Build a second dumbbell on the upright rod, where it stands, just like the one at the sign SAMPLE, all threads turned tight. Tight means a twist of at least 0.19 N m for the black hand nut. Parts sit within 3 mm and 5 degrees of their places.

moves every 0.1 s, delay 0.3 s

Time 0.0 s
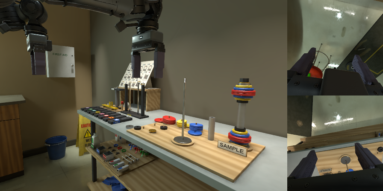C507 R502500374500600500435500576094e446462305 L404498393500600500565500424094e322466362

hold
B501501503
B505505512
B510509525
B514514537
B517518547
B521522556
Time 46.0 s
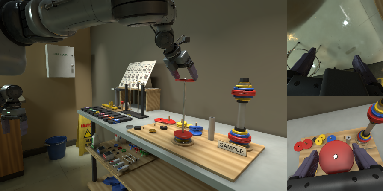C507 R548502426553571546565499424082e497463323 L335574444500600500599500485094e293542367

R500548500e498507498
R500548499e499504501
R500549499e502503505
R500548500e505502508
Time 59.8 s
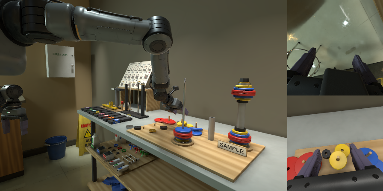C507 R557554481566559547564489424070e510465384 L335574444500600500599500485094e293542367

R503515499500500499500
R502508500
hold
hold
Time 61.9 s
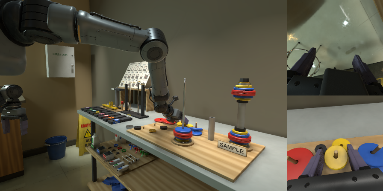C507 R559566481569555547563487424057e507471393 L335574444500600500599500485094e293542367

R499463498
R498457495500500501500
R497453490500500503500
R496452482500500504500
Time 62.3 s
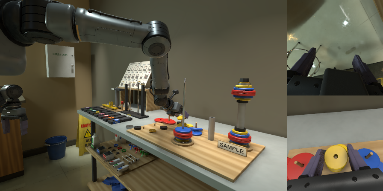C507 R559555480568555547564487424057e509468387 L335574444500600500599500485094e293542367

R495454477500500504500
R495456473499500504500
R495457471499500505500
R496458470500501505500
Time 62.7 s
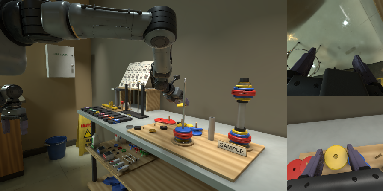C507 R557535474566559547564489424057e511463372 L335574444500600500599500485094e293542367

R496460469500501505500
R495461468499500505500
R494461466499500505500
R493463464500500505500
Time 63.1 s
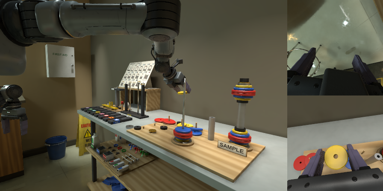C507 R555516461562563547565493424057e510462355 L335574444500600500599500485094e293542367

R492467462500501505500
R490477457499501504500
R490488455499500503500e484500464
R491498461e482495462
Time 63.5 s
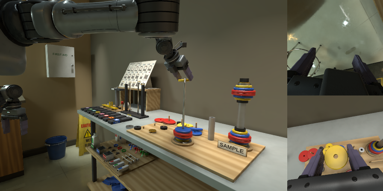C507 R552499446557568547565498424057e506464342 L335574444500600500599500485094e293542367

R494502470500500501500e483492469
R497502485
hold
R501499500
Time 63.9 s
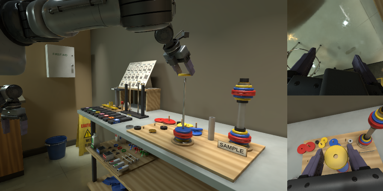C507 R547495428554570546565500424057e500465328 L335574444500600500599500485094e293541367

hold
hold
R500500500
R500501501
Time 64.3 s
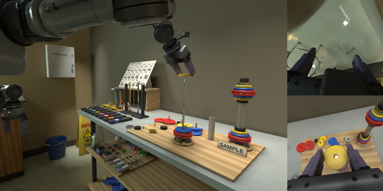C507 R547495426554570546565500424057e497464323 L335574444500600500599500485094e293541367

R501502501499500501500e501494503
R501504501499500502500e501491501
R501506501e499492499
R500512500
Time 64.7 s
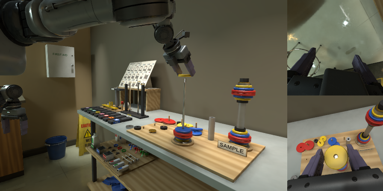C507 R547496426554570546565500424057e497464323 L335574444500600500599500485094e293541367

R499520500
R499529500
R500538499
R500544499e496504495
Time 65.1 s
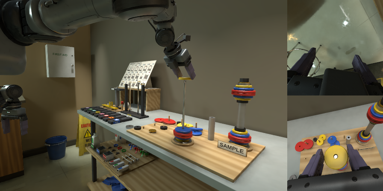C507 R548500426553572546565501424057e497461323 L335574444500600500599500485094e293541367

R500546500e499506497
R500546500e500505500
R500546499e501503503
R500546499e503502506
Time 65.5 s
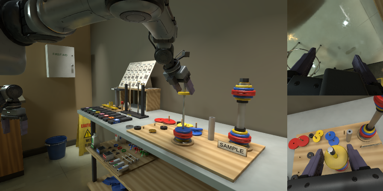C507 R547518426553572546565500424057e496461321 L335574444500600500599500485094e293541367

R499546500e506503508
R500542500e507502512
R500537500e507504512
R500528500
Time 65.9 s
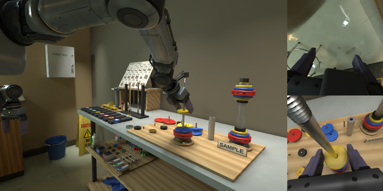C507 R547539426553572546565501424057e497463322 L335574444500600500599500485094e293541367

R500519500
R500511499499500500511
R500504499
R500501500500500500500
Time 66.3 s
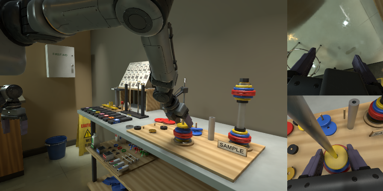C507 R547554426553572546565501424057e500464328 L335574444500600500599500485094e293541367

hold
hold
hold
hold
hold
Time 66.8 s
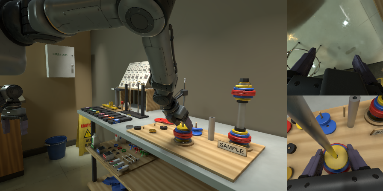C507 R548555426553572546565500424057e501464329 L335574444500600500599500485094e293541367

hold
hold
R490494495
R479488492
R470487495e490500485
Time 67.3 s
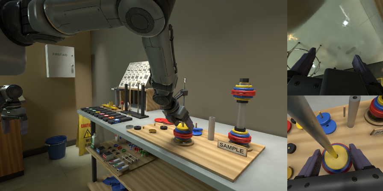C507 R547555426553572545565500424068e501464329 L335574444500600500599500485094e293541367

R466489505500500500486e496502492
R471494523e508503515
R479500538e519505534
R488503546
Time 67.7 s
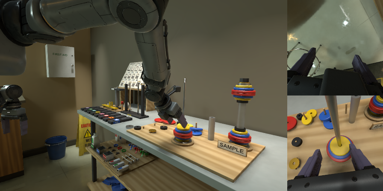C507 R537551424553572545565500424068e498464324 L335574444500600500599500485094e293541367

R495504549500500499500
R499506549
R501506549
R504507548
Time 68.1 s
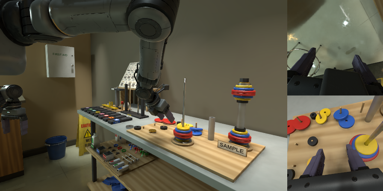C507 R529551443553571545565500424054e507465343 L335574444500600500599500485094e293541367

R505508545501500500500
R504507537
R502505526
R501502514
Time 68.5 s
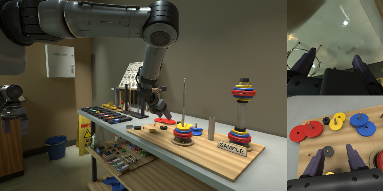C507 R530554462554571546565500424054e511464363 L335574444500600500599500485094e293541367

hold
hold
hold
R500511499
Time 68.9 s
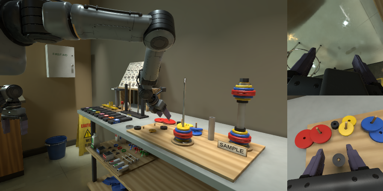C507 R531556472554571546565500424054e511464376 L335574444500600500599500485094e293541367

R501522498
R500527498
R500527499
R500522500
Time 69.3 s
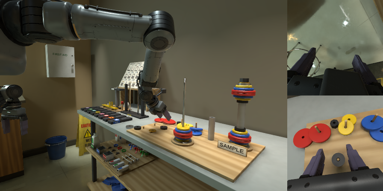C507 R531559472554571546565500424054e511464377 L335574444500600500599500485094e293541367

R500516500e498509506
R500508500
hold
hold
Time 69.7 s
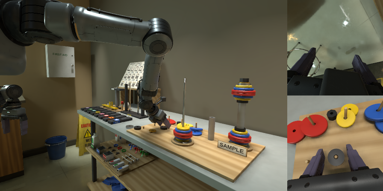C507 R531570472554571546565500424054e510467383 L335574444500600500599500485094e293541367

R500501500500500500460
R500501500500500500460
R500501500499500500460
R499500500500500500460
R499501500500499500490
R500501500500500500490
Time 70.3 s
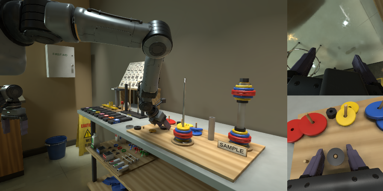C507 R532571471554571546565500424050e510469383 L335574444500600500599500485094e293541367

R500501500500500500490
hold
hold
hold
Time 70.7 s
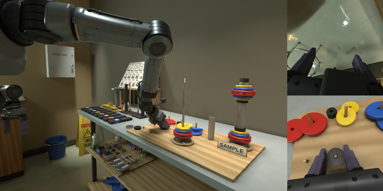C507 R531571471554571546565500424041e510469383 L335574444500600500599500485094e293541367

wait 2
R500489500
R500476499
R501463497
R501457493
